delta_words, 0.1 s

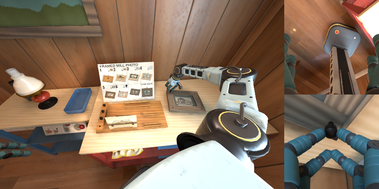R 235 552 598, -11 97 22, -90 0 -43, 14, tips 18 -16 130, 19 14 130, -19 5 131, -19 -6 130. L -426 351 29, 0 100 0, 58 0 82, 112, tips 19 66 131, 19 -66 131, -19 -66 131, -19 66 131. Base. Head -36 46. Camera 619, 0 73 69, 100 0 0

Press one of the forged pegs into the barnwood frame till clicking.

R down 1 tipaway 0 close 14t500527485i500461473m500462468r500538469 L right 0 B500500500
